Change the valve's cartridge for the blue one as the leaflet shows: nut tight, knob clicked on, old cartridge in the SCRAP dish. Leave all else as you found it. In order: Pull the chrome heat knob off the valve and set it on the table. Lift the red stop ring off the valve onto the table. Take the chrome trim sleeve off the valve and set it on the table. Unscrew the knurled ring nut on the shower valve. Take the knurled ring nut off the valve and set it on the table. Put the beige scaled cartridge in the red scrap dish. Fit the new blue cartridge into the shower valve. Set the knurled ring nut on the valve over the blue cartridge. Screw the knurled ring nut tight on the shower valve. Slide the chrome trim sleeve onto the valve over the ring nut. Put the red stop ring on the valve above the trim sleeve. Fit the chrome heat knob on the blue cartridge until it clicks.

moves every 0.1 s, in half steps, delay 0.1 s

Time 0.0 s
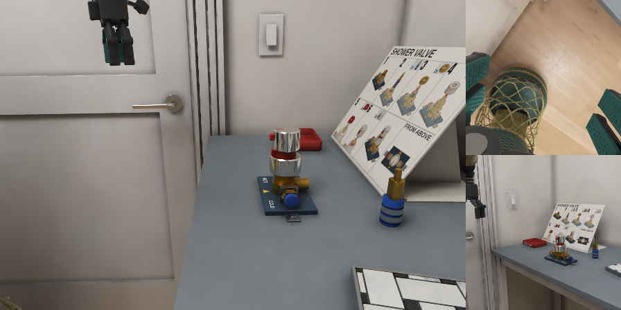C519 R434507443500600501541501409112e406424329

hold
B505500500
B518500500
R504502502 B533500500
B544500500
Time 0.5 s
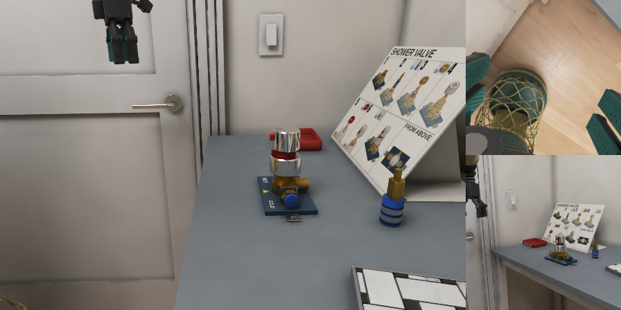C519 R441507446501600501541501409112e412424332

B547500500
B541500499
B529500499
hold
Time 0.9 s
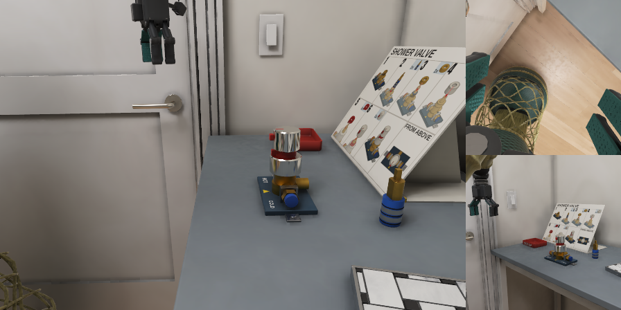C519 R457507453500600501541501409112e428424339

hold
hold
hold
hold
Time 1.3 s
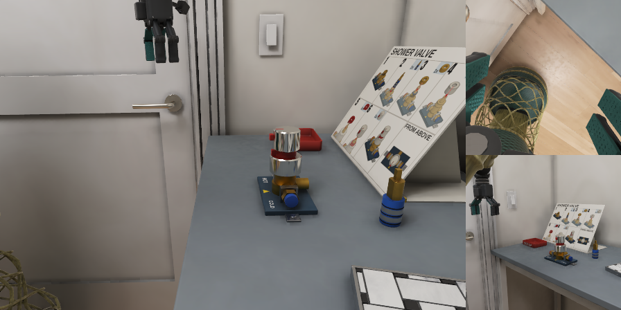C519 R457507453500600501541501409112e428424339

hold
R500498498
R516504484500504500500
R536510466500506500500
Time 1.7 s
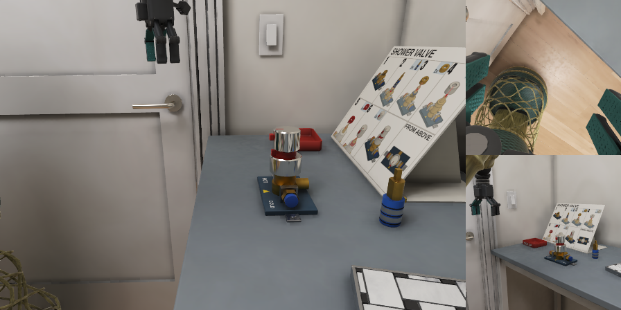C519 R459507452500600501540500408112e428424338

R554512446500510500500e511520459
R566514435500512500500e512526451
R572518430500512500500e510526449
R573518428498514500500e510526451
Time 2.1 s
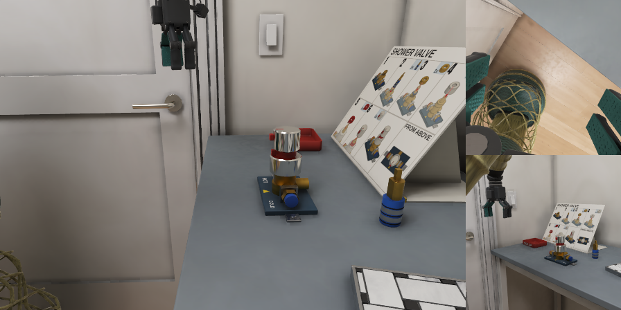C519 R472511439500600501532501405112e431429328

R573516428498514500500e509524455
R573516428498514500500e507524457
R572516430498514500500e506526460
R572516430498514498500e506526462
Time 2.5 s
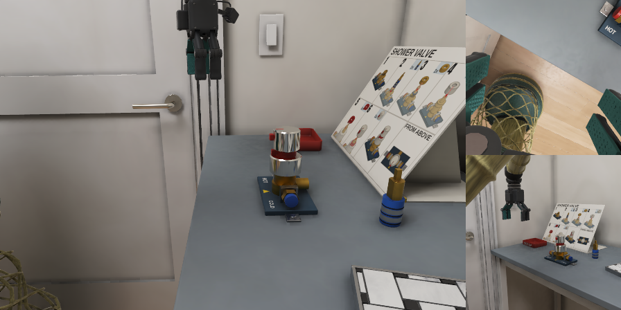C519 R488514423499600501522501402112e433435318

R572518430498512498500e506524464
R573516428498512498500e508524467
R572516430500514500500e509526471
R574518430500514500500e509526475
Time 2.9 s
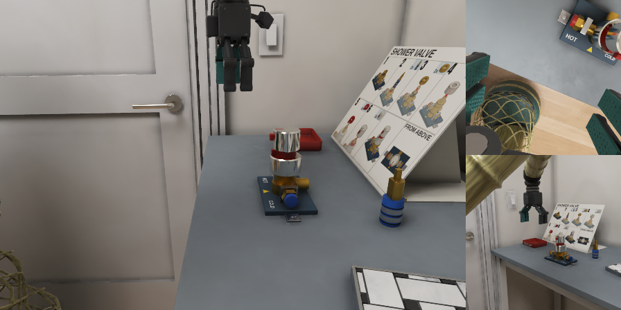C519 R504518407499600501512501401112e435441311

R572522430498514498500e510524479
R566522435498512498500e510524481
R550520449498510498500e510518487
R534516468498506500500e507514493
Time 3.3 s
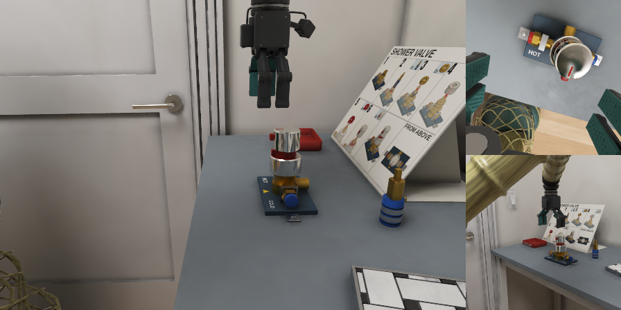C519 R518523393500600501503501400112e437447306

R518508486498504500500
R504502496
hold
hold
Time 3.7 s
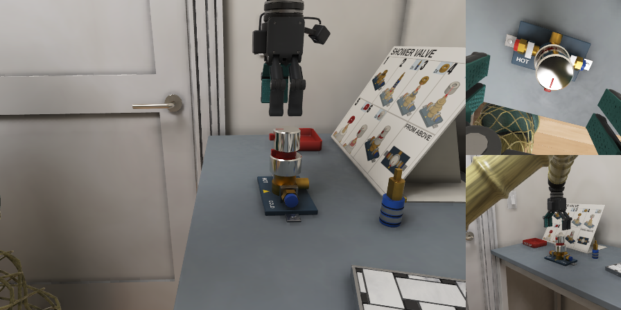C519 R520525391499600500502500400112e438448306

hold
hold
R500498504
hold
hold
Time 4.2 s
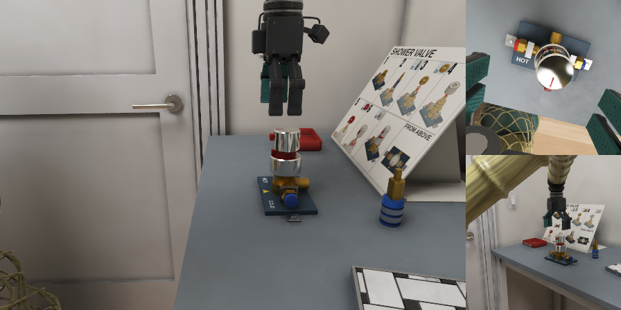C519 R520524391500600500502500400112e438447307

hold
R513510489502500498460
R524524481502500498460
R520542484500500498460
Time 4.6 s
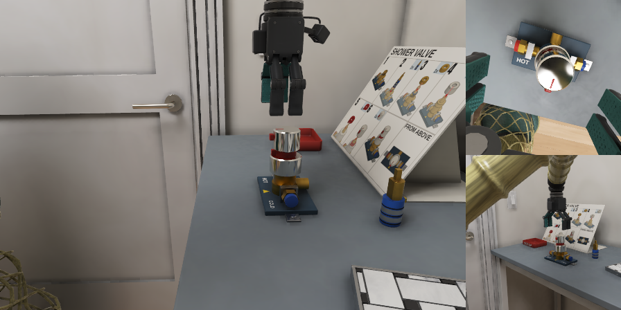C519 R522526390500600501502501400104e438449306

R509550495500498498471
R498538502e511516495
R496518502500500500500
R498506500
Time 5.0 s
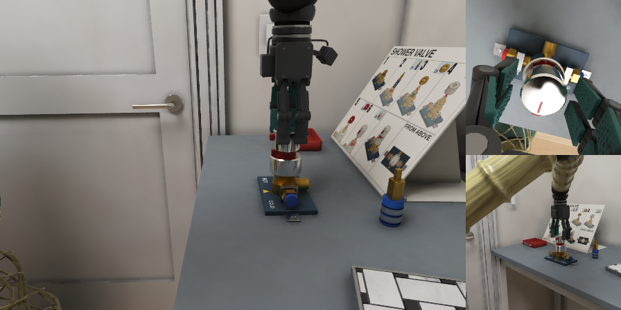C519 R524535388501600501503501400065e440452305

R500502500
R500500502500500500471
hold
hold
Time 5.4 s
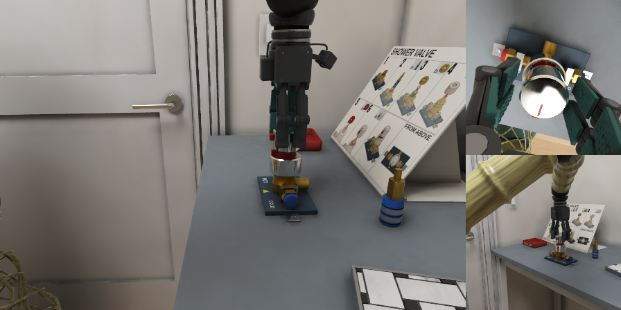C519 R524535388501600501502501400045e441452305

hold
hold
hold
R498490502
R498476502
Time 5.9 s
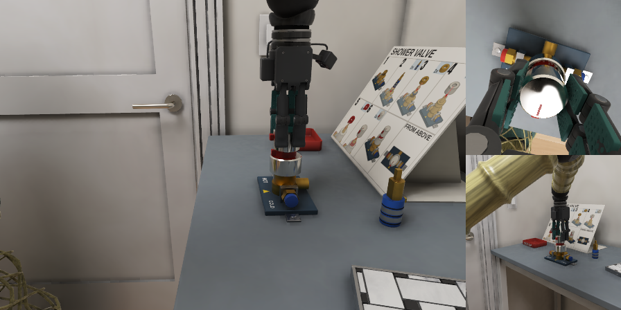C519 R524535388501600501502501400044e440452305

R500456502
R496440504e486484498
R470436515e478478496
R443444528e470472495
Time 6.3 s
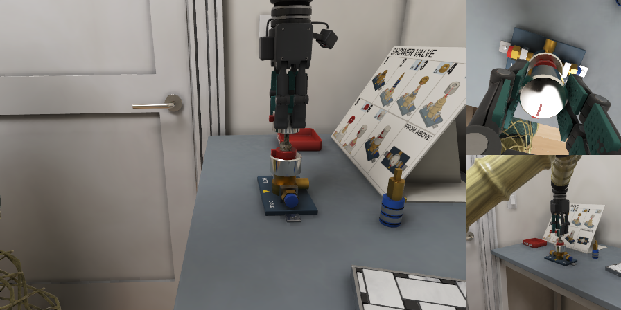C519 R521524389501600501502501400044e437448305

R417466541e468472494
R404496545e473476493
R409532542e484486496
R423558538e498498500
